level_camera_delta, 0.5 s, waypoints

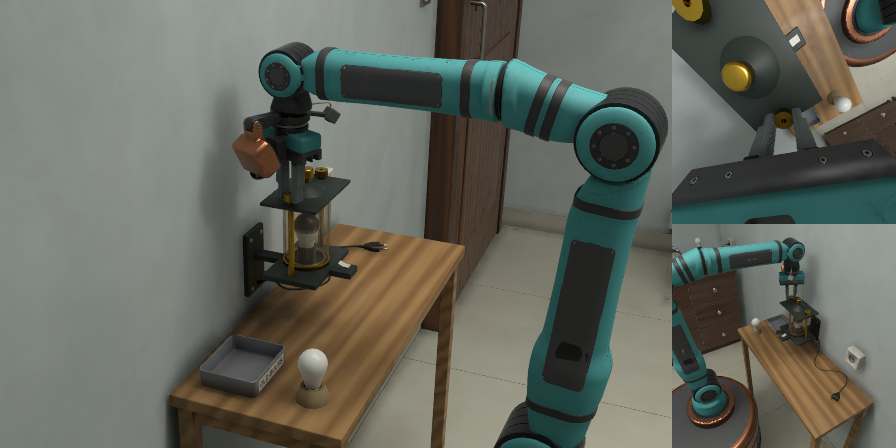R -73 627 1511, 0 100 0, 72 0 -70, 24. Camera 1662, 1 41 91, 100 -1 0

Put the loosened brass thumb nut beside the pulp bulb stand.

R501495500501357500476
